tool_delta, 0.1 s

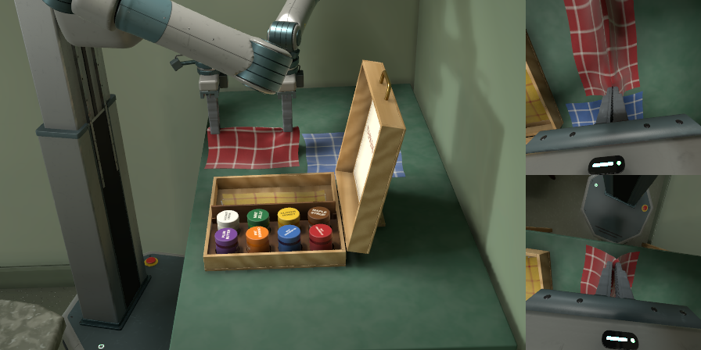R -175 873 1669, 0 100 0, 1 0 100, 8. L 20 874 1661, 0 100 6, 1 -6 100, 2. Base. Camera 1751, -3 52 85, 100 5 0

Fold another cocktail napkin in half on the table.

R500509480500500500499 L500510479497500500498
